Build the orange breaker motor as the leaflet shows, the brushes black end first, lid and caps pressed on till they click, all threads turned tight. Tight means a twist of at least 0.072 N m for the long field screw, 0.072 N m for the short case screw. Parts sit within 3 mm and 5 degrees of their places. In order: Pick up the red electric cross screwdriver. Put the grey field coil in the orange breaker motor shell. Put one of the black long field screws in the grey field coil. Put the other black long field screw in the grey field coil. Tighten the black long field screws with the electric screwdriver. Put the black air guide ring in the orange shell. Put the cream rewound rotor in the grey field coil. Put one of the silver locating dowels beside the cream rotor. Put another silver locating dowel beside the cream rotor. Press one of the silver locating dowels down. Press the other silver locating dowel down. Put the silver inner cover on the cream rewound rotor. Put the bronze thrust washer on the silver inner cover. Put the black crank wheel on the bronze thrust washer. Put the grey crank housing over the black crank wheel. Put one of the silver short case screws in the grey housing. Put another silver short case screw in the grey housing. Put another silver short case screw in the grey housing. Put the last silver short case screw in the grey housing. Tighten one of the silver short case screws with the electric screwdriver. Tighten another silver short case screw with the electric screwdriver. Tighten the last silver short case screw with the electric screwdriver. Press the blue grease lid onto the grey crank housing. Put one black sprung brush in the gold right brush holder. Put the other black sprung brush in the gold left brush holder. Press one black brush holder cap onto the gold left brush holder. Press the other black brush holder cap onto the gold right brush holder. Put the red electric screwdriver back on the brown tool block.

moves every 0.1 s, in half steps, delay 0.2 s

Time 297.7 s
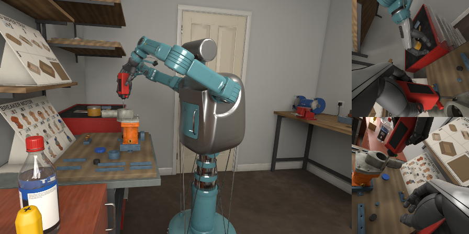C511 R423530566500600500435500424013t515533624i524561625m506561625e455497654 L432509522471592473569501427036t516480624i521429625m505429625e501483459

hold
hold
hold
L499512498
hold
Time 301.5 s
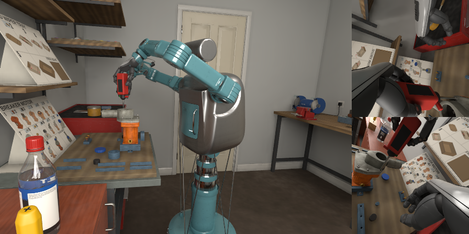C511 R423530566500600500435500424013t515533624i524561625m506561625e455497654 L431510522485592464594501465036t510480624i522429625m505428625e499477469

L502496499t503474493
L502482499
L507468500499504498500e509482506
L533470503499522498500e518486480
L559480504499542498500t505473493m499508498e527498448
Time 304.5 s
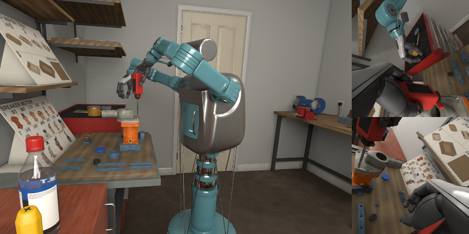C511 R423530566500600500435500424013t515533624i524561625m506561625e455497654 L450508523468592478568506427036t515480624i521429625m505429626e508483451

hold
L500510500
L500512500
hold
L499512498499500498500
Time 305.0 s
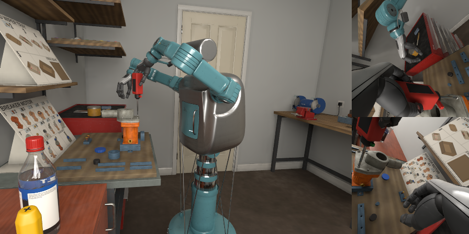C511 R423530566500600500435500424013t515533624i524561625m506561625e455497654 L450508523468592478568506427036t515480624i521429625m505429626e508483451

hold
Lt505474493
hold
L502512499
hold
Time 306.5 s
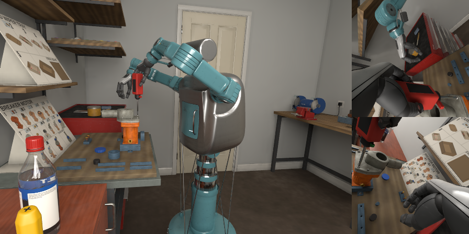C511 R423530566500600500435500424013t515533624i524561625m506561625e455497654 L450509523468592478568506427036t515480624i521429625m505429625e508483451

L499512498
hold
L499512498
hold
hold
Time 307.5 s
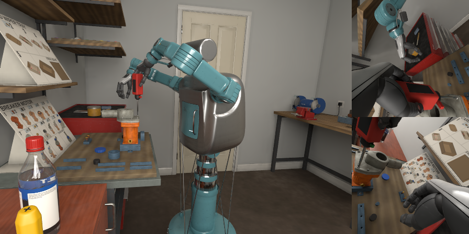C511 R423530566500600500435500424013t515533624i524561625m506561625e455497654 L450509523468592478568506427036t515480624i521429625m505429626e508483451

hold
L500514500
hold
hold
L499512498
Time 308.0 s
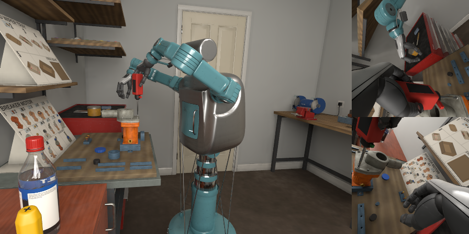C511 R423530566500600500435500424013t515533624i524561625m506561625e455497654 L450509523468592478568506427036t515480624i521429625m505429625e508483450

hold
hold
L500512500
hold
hold
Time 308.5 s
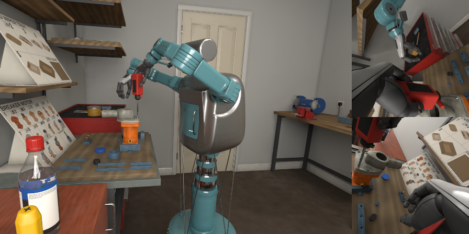C511 R423530566500600500435500424013t515533624i524561625m506561625e455497654 L450509523468592478569506428036t518480624i521428626m504429625e508483451

hold
Lt497475493i500522493m500506498
Lt494476494i501522494
L502512503t491478494
hold
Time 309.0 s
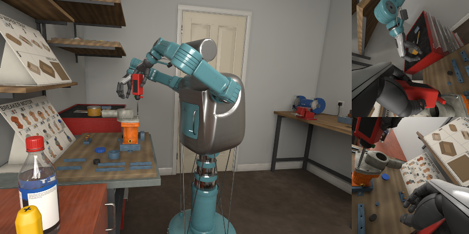C511 R423530566500600500435500424013t515533624i524561625m506561625e455497654 L450509522469592477570505429035t524477623i519425626m504430626e508483451

L501510502t489478494
hold
Lt488477494
hold
Lt487477494m501506498
hold
L498512501t486477494
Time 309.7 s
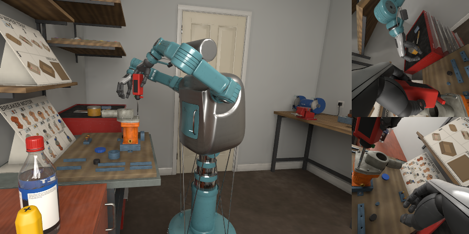C511 R423530566500600500435500424013t515533624i524561625m506561625e455497654 L450509523470592477570505429035t522478623i520425626m504429626e508482451

L498510501
L498506501
L498502501500504500500t485477493
L498500501500494500500i501524493
L498500501501484502500
L499500503501478502500
L499500503500476500500
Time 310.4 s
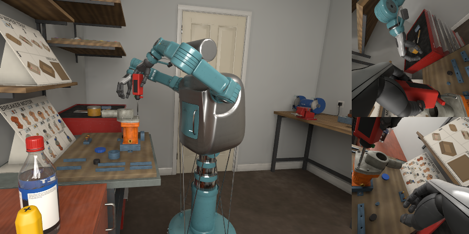C511 R423530566500600500435500424013t515533624i524561625m506561625e455497654 L450509523471592475574505433036t520478624i520426626m504429626e507481453

L500500500500474500500i501521494
L500500500498476501500
L502498499498484501500
L502498499
Lt496475493i499518495
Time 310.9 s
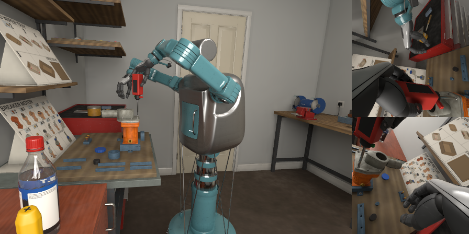C511 R423530566500600500435500424013t515533624i524561625m506561625e455497654 L450510523477592469588506453036t512479624i522428625m505428626e506476458

hold
Lt498475493
L502498499499496498500
L502498499499490498500
L501498502499492498500
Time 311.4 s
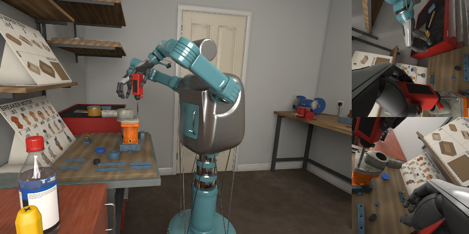C511 R423530566500600500435500424013t515533624i524561625m506561625e455497654 L450510523478592469589507456036t512480624i522429625m505428626e506476458

L501498502499496498500t500474493
hold
hold
L502482499t502474493
L503466493498504497500
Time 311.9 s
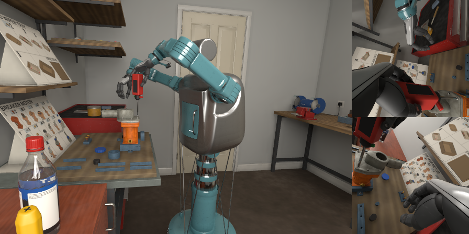C511 R423530566500600500435500424013t515533624i524561625m506561625e455497654 L450510523479592468591507460036t511480624i523429625m505428626e506475460

L509468469496520498500
L511482442495538496500t505474494i498517495m500509498e537522430
L512490424495544496500
L511492427494542499500t506474494
L511504449494532499500
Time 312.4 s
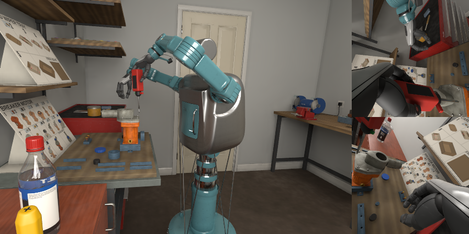C511 R423530566500600500435500424013t515533624i524561625m506561625e455497654 L452504512474592470580503440036t510480624i522429625m505428626e512479448

L505514471496520498500t506473493m499508498
L502512487499510498500
hold
hold
hold
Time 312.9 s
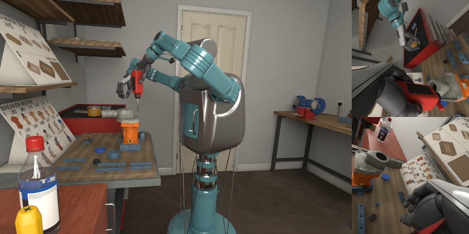C511 R423530566500600500435500424013t515533624i524561625m506561625e455497654 L453506505470591473568501427036t513480624i522429625m505429626e517485440

L503500501503500505500
L506500501507500507500t505473493i499518495
L504500500506500506500
hold
hold
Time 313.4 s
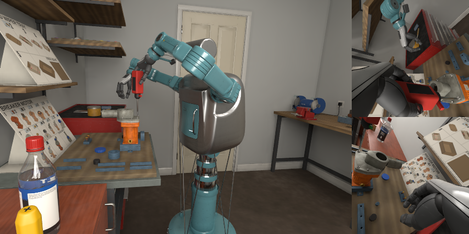C511 R423530566500600500435500424013t515533624i524561625m506561625e455497654 L454506505466591476568506427037t515481625i522429625m505429626e518487439

L501498502
hold
hold
L499504498
L498512497
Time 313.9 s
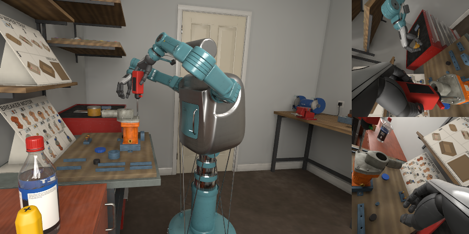C511 R423530566500600500435500424013t515533624i524561625m506561625e455497654 L454506505466591476568506427037t515481625i522429625m505429626e518487439

L500516496
L501514497
L500514500
hold
Lt505472492m500506498
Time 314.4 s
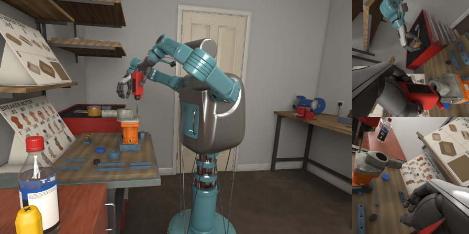C511 R423530566500600500435500424013t515533624i524561625m506561625e455497654 L453508504465591476568507427036t514480625i522429625m505429626e519488438

hold
hold
Lt506474493m500507498
hold
hold
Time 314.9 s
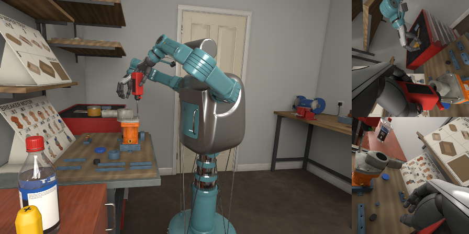C511 R423530566500600500435500424013t515533624i524561625m506561625e455497654 L453508504466591476568507427036t514480624i522429625m505429625e519488438

hold
hold
L500512500
hold
Lt507473493
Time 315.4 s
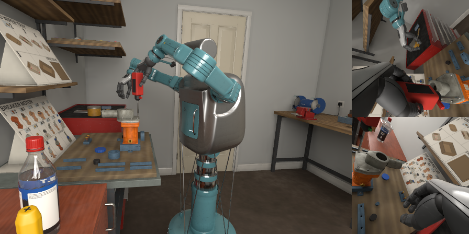C511 R423530566500600500435500424013t515533624i524561625m506561625e455497654 L453508504466591476568507427036t514480624i522429625m505429625e519488438

L499512498
hold
hold
hold
hold
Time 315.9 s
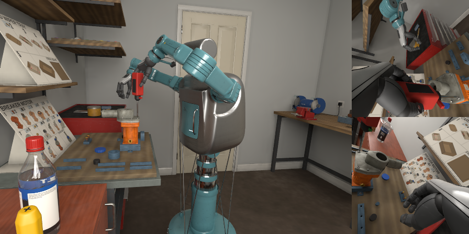C511 R423530566500600500435500424013t515533624i524561625m506561625e455497654 L453508504466591476568507427036t516480624i522429625m505429625e519488438

L498512501
hold
hold
L499514498
hold
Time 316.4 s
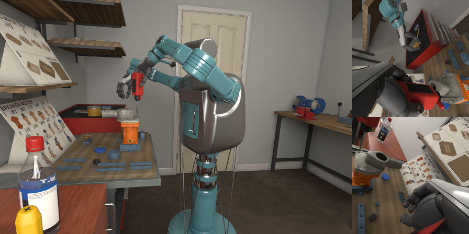C511 R423530566500600500435500424013t515533624i524561625m506561625e455497654 L453508505466591476568507427036t516480624i522429625m505429625e518488438

L500512500
hold
hold
hold
hold
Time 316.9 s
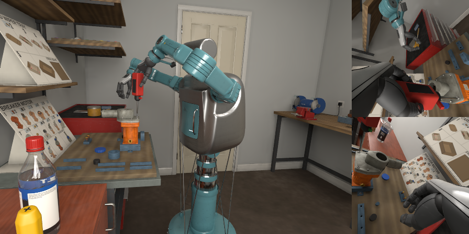C511 R423530566500600500435500424013t515533624i524561625m506561625e455497654 L453509505466591476568506427036t516480624i522429625m505429625e518488438

hold
L499512498
hold
hold
hold
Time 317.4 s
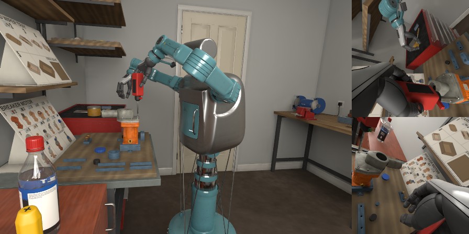C511 R423530566500600500435500424013t515533624i524561625m506561625e455497654 L454509504466591476568506427036t516480624i522429625m505429625e519488438

L498512501
hold
hold
L499512498
hold
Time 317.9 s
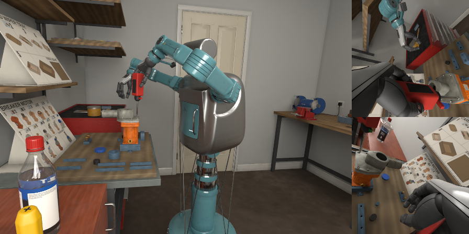C511 R423530566500600500435500424013t515533624i524561625m506561625e455497654 L453509505466591476568507427036t516480624i522429625m505429625e518489438

L499514498
hold
hold
hold
hold
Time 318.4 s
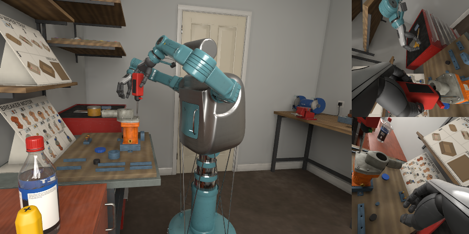C511 R423530566500600500435500424013t515533624i524561625m506561625e455497654 L453509504465591476568507427036t516480624i522429625m505429625e519489438

hold
hold
hold
L499512498
hold
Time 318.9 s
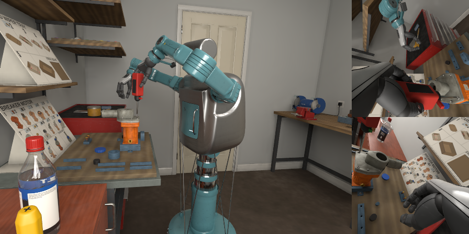C511 R423530566500600500435500424013t515533624i524561625m506561625e455497654 L453509504465591476568507427036t516480624i522429625m505429625e519489438

hold
L497514499
hold
hold
hold
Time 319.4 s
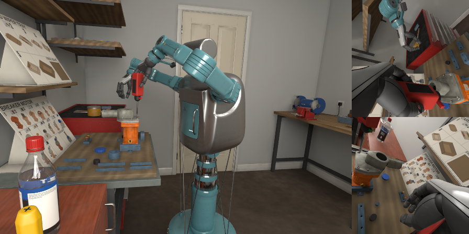C511 R423530566500600500435500424013t515533624i524561625m506561625e455497654 L453509504465591476568507427036t516480624i522429625m505429625e518489438

hold
hold
hold
hold
hold
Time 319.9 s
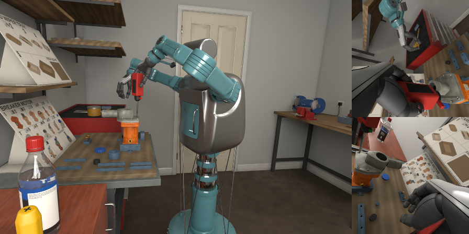C511 R423530566500600500435500424013t515533624i524561625m506561625e455497654 L453509504465591476568507427036t516480624i522429625m505429625e518489438

hold
hold
hold
hold
hold
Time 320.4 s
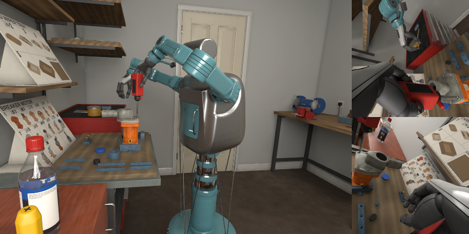C511 R423530566500600500435500424013t515533624i524561625m506561625e455497654 L453509504465591476568507427036t516480624i522429625m505429625e518489438

hold
hold
hold
hold
hold
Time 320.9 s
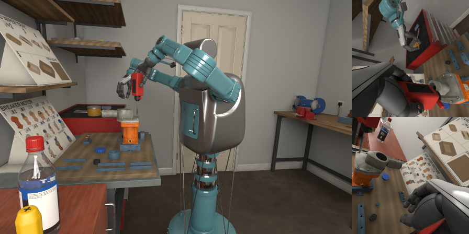C511 R423530566500600500435500424013t515533624i524561625m506561625e455497654 L453509504465591476568507427036t516480624i522429625m505429625e518489438

hold
hold
hold
hold
hold
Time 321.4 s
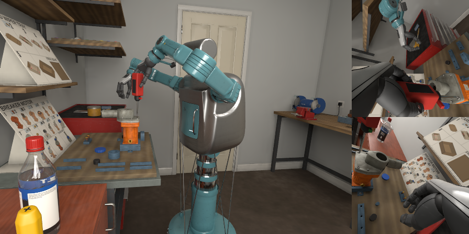C511 R423530566500600500435500424013t515533624i524561625m506561625e455497654 L453509504465591476568507427036t516480624i522429625m505429625e518489438

hold
hold
hold
hold
hold
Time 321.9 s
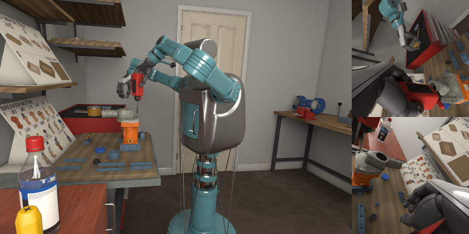C511 R423530566500600500435500424013t515533624i524561625m506561625e455497654 L453509504465591476568507427036t516480624i522429625m505429625e518489438

hold
hold
hold
hold
hold
